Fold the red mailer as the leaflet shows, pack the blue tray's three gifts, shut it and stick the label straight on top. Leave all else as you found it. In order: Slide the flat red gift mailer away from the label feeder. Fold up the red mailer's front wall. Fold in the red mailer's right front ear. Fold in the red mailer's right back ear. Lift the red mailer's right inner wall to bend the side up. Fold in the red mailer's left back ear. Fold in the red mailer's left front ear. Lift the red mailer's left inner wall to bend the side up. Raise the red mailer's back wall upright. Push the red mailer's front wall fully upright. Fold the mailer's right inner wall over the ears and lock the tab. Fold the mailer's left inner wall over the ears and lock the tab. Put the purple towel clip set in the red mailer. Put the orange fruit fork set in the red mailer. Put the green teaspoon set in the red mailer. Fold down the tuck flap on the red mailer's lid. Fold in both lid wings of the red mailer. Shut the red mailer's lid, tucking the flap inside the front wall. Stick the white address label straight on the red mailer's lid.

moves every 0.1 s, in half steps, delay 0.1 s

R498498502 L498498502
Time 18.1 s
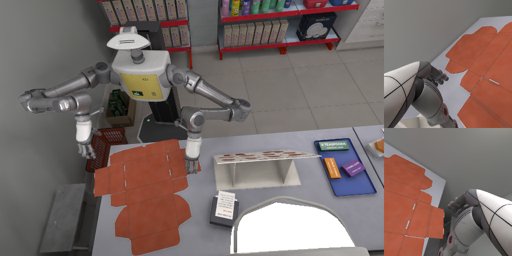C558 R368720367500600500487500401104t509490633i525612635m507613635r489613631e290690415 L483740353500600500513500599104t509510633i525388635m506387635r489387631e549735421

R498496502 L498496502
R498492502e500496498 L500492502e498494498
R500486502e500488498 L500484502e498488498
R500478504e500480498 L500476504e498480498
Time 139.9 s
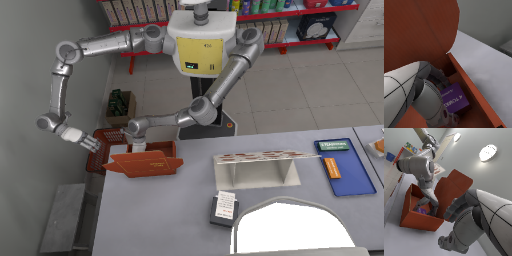C558 R361728370539590482582457462039t514523634i525578635m507579635r489579631e352650452 L408765362486599500495500600057t512489634i526416635m507415636r489415632e500687388

Lt500501500i500499500m500499500r500499500
Lt500502500i500497500m500497500r500497500
Lt499506500i500492500m500492500r500491500
Li499492500m500492500r500491500
Lt500503500
Lt500499500
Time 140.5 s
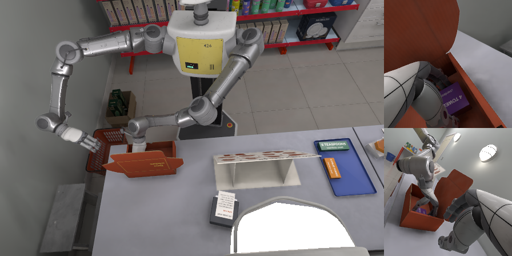C558 R361728370539590482582457462039t514523634i525578635m507579635r489579631e352650452 L408765362486599500495500600071t511494634i525407635m507407636r489406632e500687388

Li500499500
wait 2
L502450501t501497500i500504500m500504500r500503500
L503406503t500496500i500502500m500501500r500504500e503446477
L508388506t501483499i500509500m499505499e508432473
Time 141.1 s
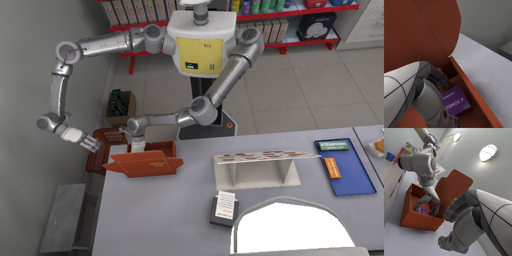C558 R361728370539590482582457462039t514523634i525578635m507579635r489579631e352650452 L408759362486599499495500600068t512491634i525408635m507408636r489407632e501686387

L517394512501500498500t500499500i500502500m500502500r500501500e511422474
L539402521503502497500t500494500i500505500m500504500r500501500e521412468
L561414531507504494500t499506500i500497500m500500501e543418462
L577420534508504492500i500498500m500499500
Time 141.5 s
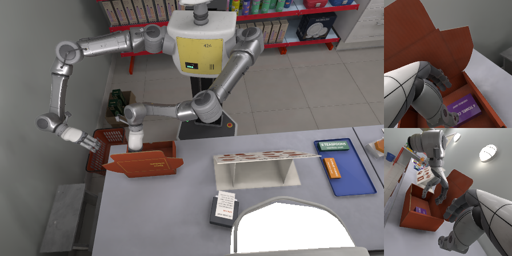C558 R361728370539590482582457462039t514523634i525578635m507579635r489579631e352650452 L413739365487599500496499600056t513484634i525413635m507411635r489409632e505669379

L582422532508504492500
L584422528508506492500
L584424522508508492500e570446470
L587424516508510492500e572442475
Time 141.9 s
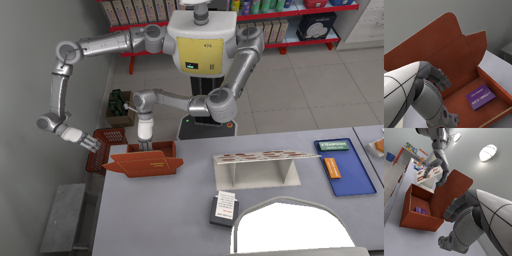C558 R361728370539590482582457462039t514523634i525578635m507579635r489579631e352650452 L430723371491599505500494600062t512488634i525410635m507410635r489410632e518657371

L590426509506510492500
L592430503506512492500
L594430495505512493500
L596436490502514495500
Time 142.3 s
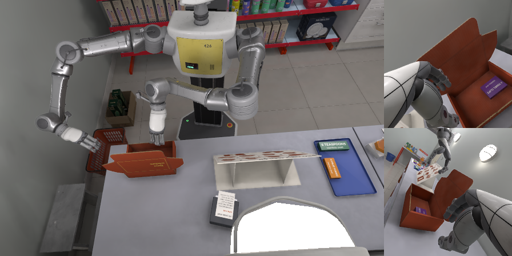C558 R361728370539590482582457462039t514523634i525578635m507579635r489579631e352650452 L448708373495599510507491599062t512488634i525410635m507410635r489410632e535646366

L599440484502514495500e603458495
L602444477501516494500e608460502
L600448472501516494500e611468507
L600456467500518496500e615488511
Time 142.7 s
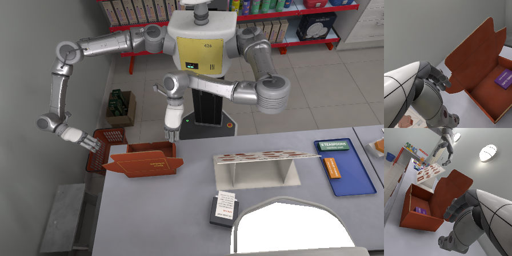C558 R361728370539590482582457462039t514523634i525578635m507579635r489579631e352650452 L468696368500599510517490598062t512488634i525410635m507410635r489410632e557637365

L599460463499518497500e617500516
L601466459497518497500
L603468455497518497500
L601474455497520497500
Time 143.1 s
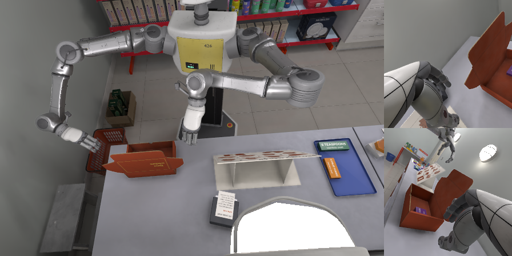C558 R361728370539590482582457462039t514523634i525578635m507579635r489579631e352650452 L489688360503600509530491595062t512488634i525410635m507410635r489410632e583635369

L600480452495520498500
L599484449494520499500
L599490449495520498500
L600494450495520498500
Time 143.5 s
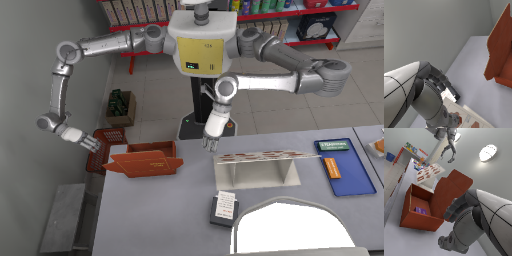C558 R361728370539590482582457462039t514523634i525578635m507579635r489579631e352650452 L510685349505600505544494590062t512488634i525410635m507410635r489410632e606636379

L600496450494522499500e580506561
L601502448494522499500e573504563
L600506450492522499500e563504560
L602510451492522499500e557504560
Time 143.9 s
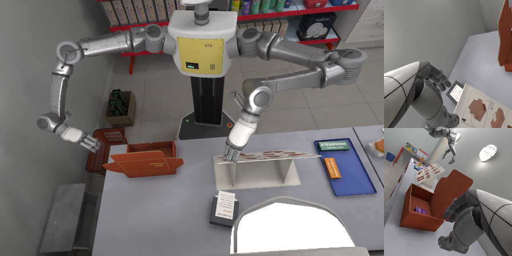C558 R361728370539590482582457462039t514523634i525578635m507579635r489579631e352650452 L531685338506600499557497582062t512488634i525410635m507410635r489410632e624637392

L603512454491522500500
L604516456491522500500
L604520458492522499500
L603524460492522499500
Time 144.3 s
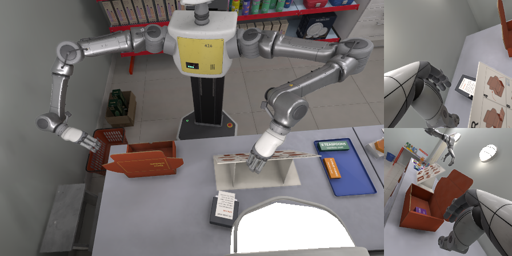C558 R361728370539590482582457462039t514523634i525578635m507579635r489579631e352650452 L552688327506600492570501571062t512488634i525410635m507410635r489410632e635638405

L603528464492522499500
L603530469490524498500
L603532473490524498500
L605536478490522498500
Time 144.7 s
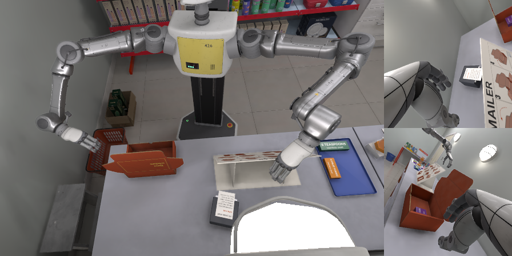C558 R361728370539590482582457462039t514523634i525578635m507579635r489579631e352650452 L573694319504599486581505558062t512488634i525410635m507410635r489410632e640639413

L604540482490522498500
L603544488491522496500e506510507
L603546495493522497500
L602546501493522497500
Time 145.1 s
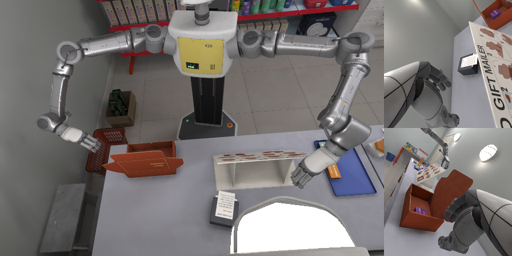C558 R362728370539590482582457462039t514523634i525578635m507579635r489579631e352650452 L595703315503598479589507544062t512488634i525410635m507410635r489410632e643641417

L601550509493522497500
L599552517491522496500
L598554525491520496500
L593554532493520495500
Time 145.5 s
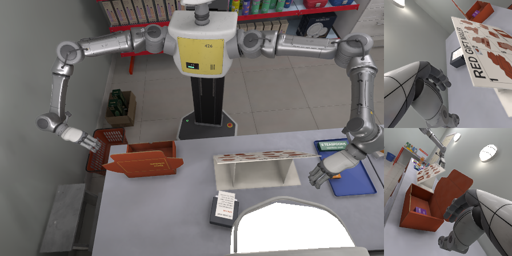C558 R362728370539590482582457462039t514523634i525578635m507579635r489579631e352650452 L616714317500596472595508529062t512488634i525410635m507410635r489410632e645645419

L590554539493518495500
L587556547493516495500
L583554554494516493500e507512510
L578554562496516494500e506510511
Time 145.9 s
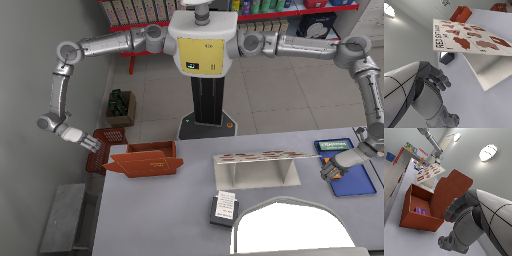C558 R362728370539590482582457462039t514523634i525578635m507579635r489579631e352650452 L635726325499595468598506517062t512488634i525410635m507410635r489410632e647649422

L573552567496514494500e508510512
L568552574496512494500
L563550580496510494500
L560550583496510494500
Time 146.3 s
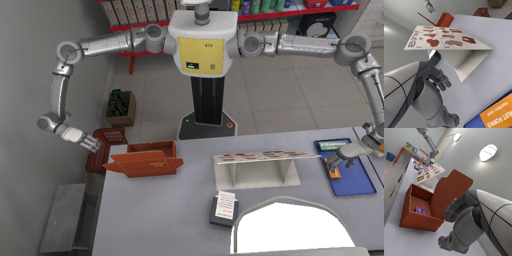C558 R362728370539590482582457462039t514523634i525578635m507579635r489579631e352650452 L650737339500593464600503506062t512488634i525410635m507410635r489410632e649650426

L555546579498510495500
L535528550499506497500
L514510519
hold
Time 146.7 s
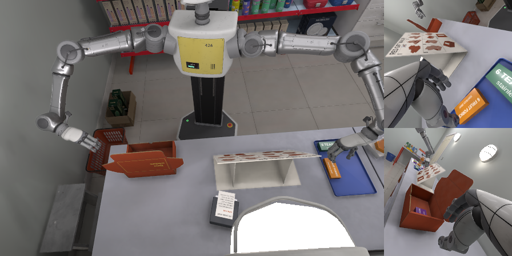C558 R362728370539590482582457462039t514523634i525578635m507579635r489579631e352650452 L659745352500593462600501501062t512488634i525410635m507410635r489410632e650651431

hold
hold
L498496504
L500514496507500499500m500501500
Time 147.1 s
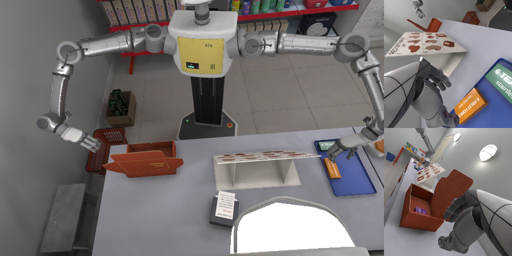C558 R362728370539590482582457462039t514523634i525578635m507579635r489579631e352650452 L659745352500593463600500501062t512488634i525410635m507410635r489410632e650651431

L500544480522500501500
L497566472526500500500
L497574477522500499500
L499564488512500499500
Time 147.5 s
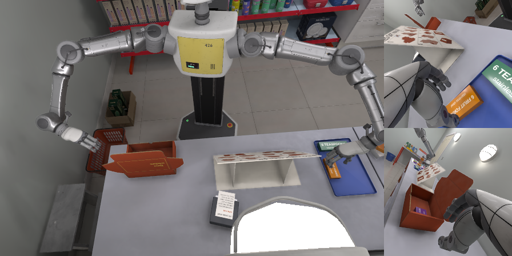C558 R362728370539591482582458462039t514523634i525578635m507579635r489579631e352650452 L659755348500597475600501501062t512488634i525410635m507410635r489410632e648661423

L498544499504500500500
L505522504
L512508503
L519500502
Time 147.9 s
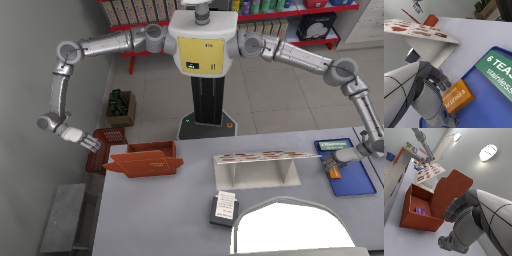C558 R362728370539590482582457462039t514523634i525578635m507579635r489579631e352650452 L660764348500598479600501501062t512488634i525410635m507411635r489410632e645671417

L522500501
L519504502i500501500
L512510503
L503512503
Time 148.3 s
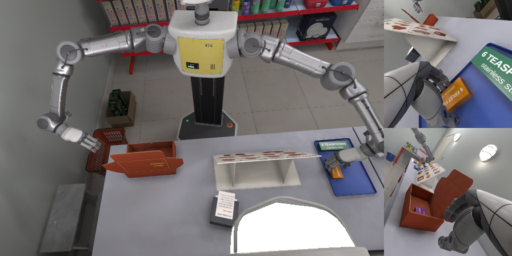C558 R362728370539590482582457462039t514523634i525578635m507579635r489579631e352650452 L664764348500598479600501501062t512488634i525410635m507410635r489410632e643675415

hold
hold
hold
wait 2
L497498503
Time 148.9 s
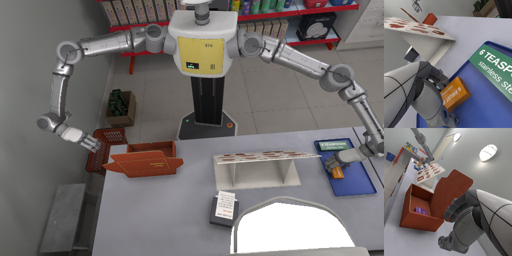C558 R362728370539590482582457462039t514523634i525578635m507579635r489579631e352650452 L664766348500598479600500501061t512488634i525411635m507411635r489410632e642676414

hold
hold
hold
Lt501496500i500503500m500504500r500503500
L500496500t501495500i500505500m500505500r500505500
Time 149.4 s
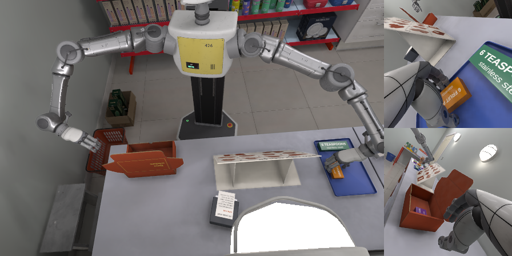C558 R362728370539590482582457462039t514523634i525578635m507579635r489579631e352650452 L664766348500598479600500501061t512488634i525411635m507411635r489410632e643676414

Lt501495500i500505500m500505500
Lt501496500i500505500m500505500r500505500
Lt501496500i500505500m500505500r500505500
Li500505500m500505500r500505500
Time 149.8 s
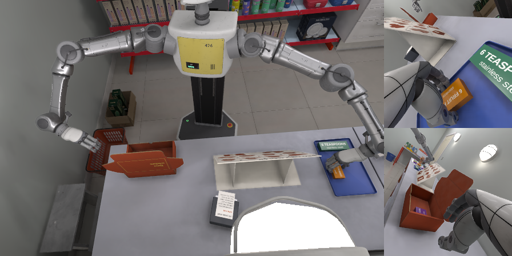C558 R362728370539590482582457462039t514523634i525578635m507579635r489579631e352650452 L664766348500598479600500501049t513482634i525417636m507417635r489416632e643676414

Lt501496500i500505500m500505500r500506500
Lt500501500i500501500m500501500r500506500
Lt500495499i500502499m500501499
Lt501488499i500505499m500502499r500502499
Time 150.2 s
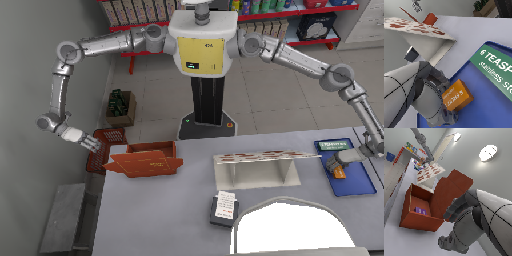C558 R362728370539590482582457462039t514523634i525578635m507579635r489579631e352650452 L664766348500598479600500501046t513482634i525420636m507420636r489422632e643676414

Lt501484498i499507499m500504499r500503499
Lt501486498r500504499
Lt501486498i499509499m500506499r500503499
Lt501486498r500503499
Lt501486498m500505499
Lt501485498
Lt501485497
L497474501t501485497
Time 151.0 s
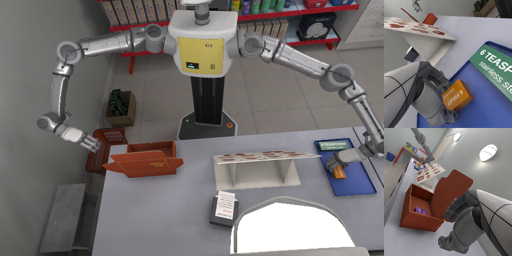C558 R362728370539590482582457462039t514523634i525578635m507579635r489579631e352650452 L664766348500598479600500501043t513480634i525422636m507421635r489422631e643676414

L495432498t500485497
L482406486t500485498
L460406472t500485498
L440418458501498498500t500485498
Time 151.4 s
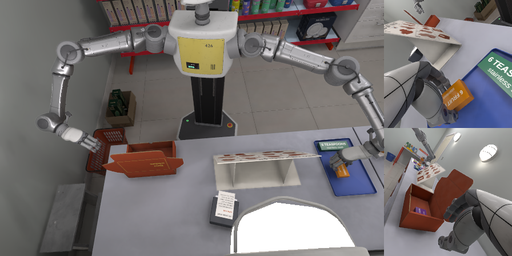C558 R362728370539591482582457462039t514523634i525578635m507579635r489579631e352650452 L663755346500598479600500501043t514480634i525422636m507421635r489422631e645668418

L430426450t500485497r500502500
L426432450502498501500t500485497
L427432453502496501500t500485497
L426432455500496500500t500485497
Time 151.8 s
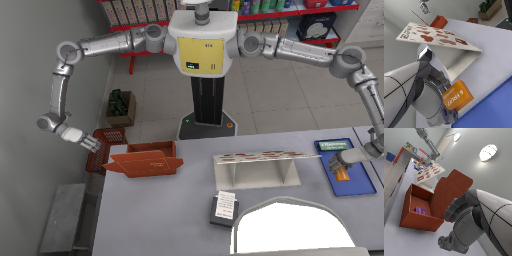C558 R362728370539591482582457462039t514523634i525578635m507579635r489579631e352650452 L649739336502598480600499502043t513480634i525422636m507421635r489422631e646658418

L425432456500496500500t500485497r500503499
L423434457500496500500t500485497
L420434458500494500500t500485498
L418436462499494502500t500485498r500502500e486482481
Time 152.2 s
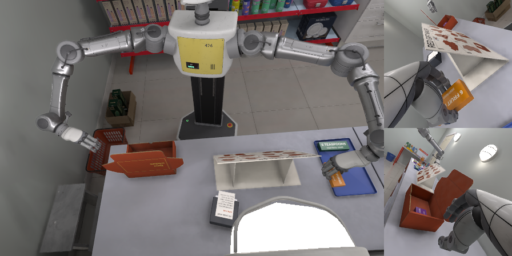C558 R362728370539591482582457462039t514523634i525578635m507579635r489579631e352650452 L633726326503598482600498506043t514480634i525422636m507421635r489422631e644653416

L417436466499494502500t500485498e485482478
L415438469500492500500t500485497e484482476
L413438470500492500500t500485497
L410440476500490500500t500485497
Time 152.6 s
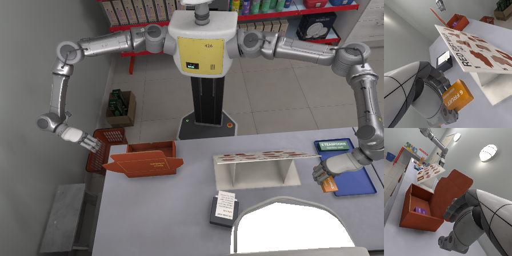C558 R362728370539591482582457462039t514523634i525578635m507579635r489579631e352650452 L616713318504598482599498511043t513480634i525422636m507421635r489422632e642649412

L409444480500490500500t500485497r500503499
L406446485500488500500t500485497
L402448490500488500500t500485497
L400450498500488500500t499485497r500502500
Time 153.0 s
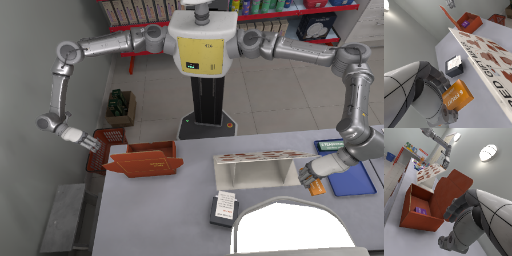C558 R362728370539591482582457462039t514523634i525578635m507579635r489579631e352650452 L596701313506598483598497518043t514480634i525422636m507421635r489422631e639646408

L401454502499486502500t499485498e480482476
L400458509499486502500t499485498
L399460517500484500500t499485498
L398466523500484500500t499485497
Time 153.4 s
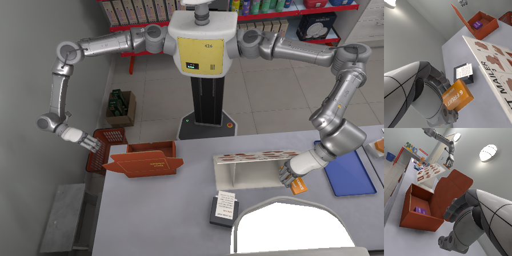C558 R361728370539590482582457462039t514523634i525578635m507579635r489579631e352650452 L575692313508598484596497528043t513480634i525422636m507421635r489422632e635643404

L399472530501484503500t499485497
L400476539501484503500t499485497
L402480544500484500500t499485497
L404486550500484500500t499485497e473492471
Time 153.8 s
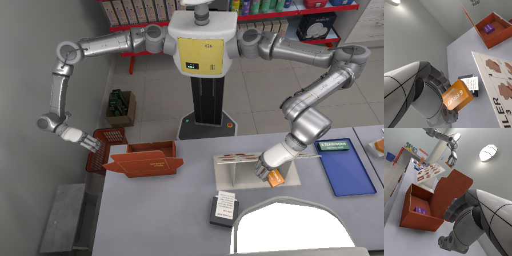C558 R361728370539590482582457462039t514523634i525578635m507579635r489579631e352650452 L554685319510599486592497539043t514480634i525422636m507421635r489422632e631641399

L406492555501484503500t499485497e470490469
L408496560501484503500t499485497
L411502564502486501500t499485497
L415506565502488501500t499485497i500508498
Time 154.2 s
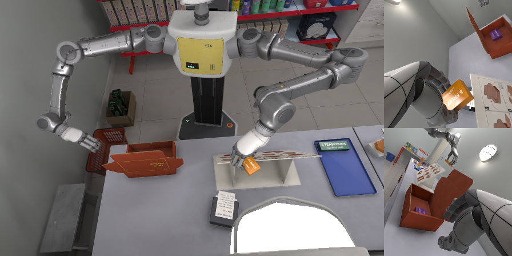C558 R361728370539590482582457462039t514523634i525578635m507579635r489579631e352650452 L533684330512599487587496550043t514480634i525422636m507421635r489422632e626639394

L416510568501488503500t499485497
L418514569501488503500t499485497
L418518569501488503500t499485498
L418524569502490501500t499485498e431512448
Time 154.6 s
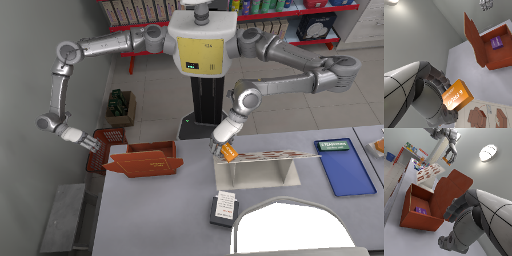C558 R361728370539590482582457462039t514523634i525578635m507579635r489579631e352650452 L515686343512599489582496557043t514480634i525422635m507421635r489422632e617640385

L419530565502492501500t499485498e422514448
L418534562502492501500t499485498e416520448
L419538561502490501500t499485498e402530449
L418544553500490500500t499485497e396530452
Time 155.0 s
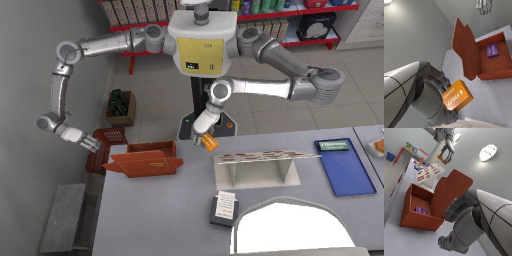C558 R361728370539590482582457462039t514523634i525578635m507579635r489579631e352650452 L497692357513599491577496563043t513481634i525422635m507421635r489422632e601643374

L417550545499492502500t499485497
L417556536497492501500t499485497
L417560529497490501500t499485497
L419564521497490501500t499485498
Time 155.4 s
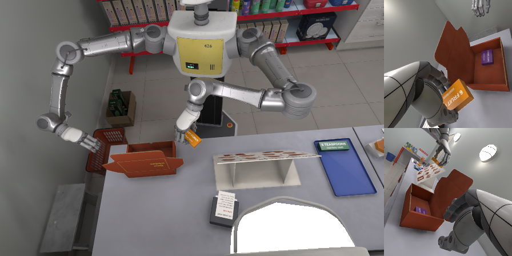C558 R361728370539590482582457462039t514523634i525578635m507579635r489579631e352650452 L479703366513599491573496568043t513481634i525422635m507421635r489422632e579651365

L420568513498490499500t499485498
L421570505496488498500t499485498
L422572499496486500500t499485497e400546504
L423574492496486500500t499485497
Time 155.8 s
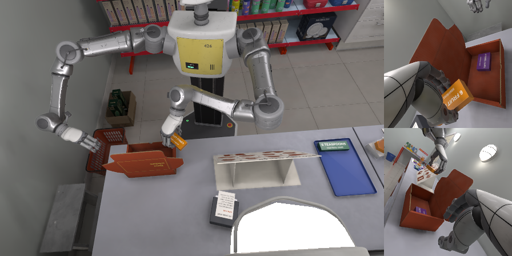C558 R361728370539590482582457462039t514523634i525578635m507579635r489579631e352650452 L462717369515598491567497574043t513481634i525422635m507421635r489422632e556662363

L427576488496484500500t499485497
L428576484496484500500t498485497
L429576482494484499500t498485497
L445560485496488500500t498485497
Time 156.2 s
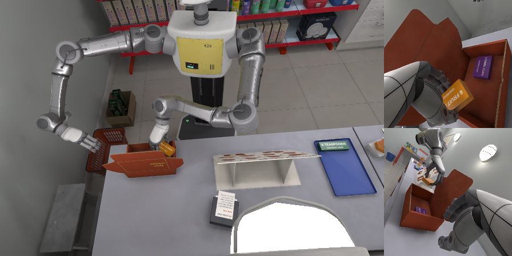C558 R361728370539590482582457462039t514523634i525578635m507579635r489579631e352650452 L445733367517598490558498581043t513481634i525422635m507421635r489422632e537672366

L475528493497494503500t498485498
Lt498485498
Lt498485497
Lt498485497
